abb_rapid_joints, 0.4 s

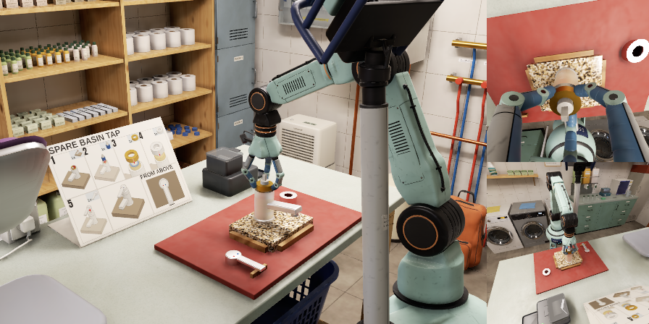R joints -20 13 97 -4 62 128, 437 155 159, 0 -1 -100, -28 -96 1, 41, tips 0 -30 145, 23 6 144, -24 21 145. Torso joints 245. Base. Camera -744 886 773, 81 -45 -37, -48 -87 1
MoveAbsJ [-20.0,12.7,97.1,-3.9,61.7,127.9], vmax, fine, tool0;
g_MoveTo 41.0;
Set_thumb [0.0,-29.8,145.0];
Set_index [23.0,5.6,143.9];
Set_middle [-23.9,21.2,145.2];
Set_torso [244.9];
Set_base [0.0,0.0,0.0];

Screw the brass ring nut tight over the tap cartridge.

MoveAbsJ [-20.1,12.4,97.4,-3.2,62.0,125.5], vmax, fine, tool0;
g_MoveTo 27.0;
Set_thumb [0.0,-22.7,142.9];
Set_index [14.8,5.4,142.0];
Set_middle [-16.1,12.2,142.2];
Set_base [0.2,0.0,0.0];
